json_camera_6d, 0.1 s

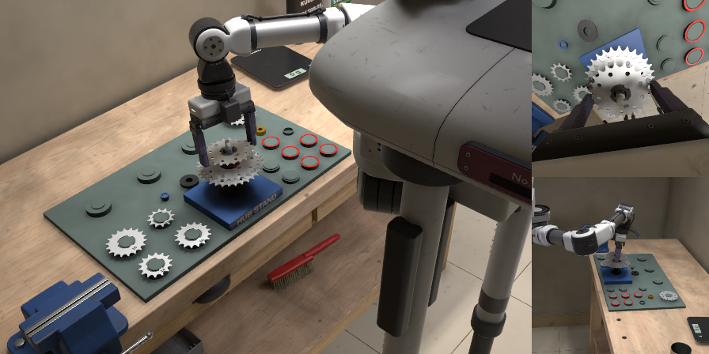R -73 -54 1214, 11 83 54, 81 -39 43, 99. Base. Camera 840, -6 -79 -62
{"arm": {"position": [-0.073, -0.054, 1.214], "rotation": [-0.569, -0.392, 0.723, 0.815, -0.389, 0.430], "gripper": 0.099}, "base": [0.000, 0.000, 0.000]}

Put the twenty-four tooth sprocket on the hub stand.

{"arm": {"position": [-0.073, -0.052, 1.215], "rotation": [-0.572, -0.414, 0.708, 0.815, -0.384, 0.434], "gripper": 0.080}, "base": [0.000, 0.000, 0.000]}
